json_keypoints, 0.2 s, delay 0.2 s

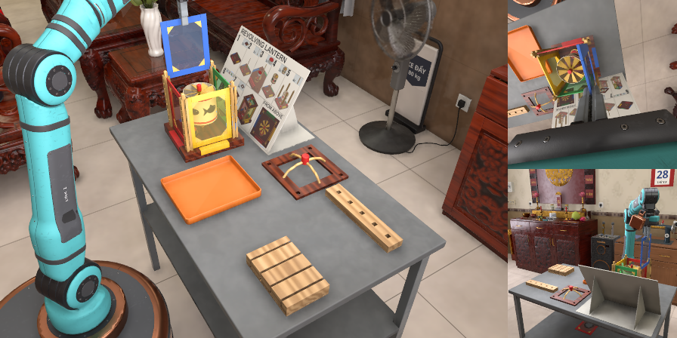R 689 129 386, 0 0 -100, 37 93 0, 2. Base. Camera -209 -936 918, 58 51 -63, 65 -76 -1
{"arm": {"points": [689.1, 129.6, 506.0, 684.9, 118.6, 386.0, 693.2, 139.4, 385.9]}, "base": [0.0, 0.0, 0.000]}

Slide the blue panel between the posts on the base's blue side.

{"arm": {"points": [689.5, 129.5, 493.4, 685.6, 119.5, 373.5, 693.2, 138.4, 373.4]}, "base": [0.1, -0.1, 0.000]}
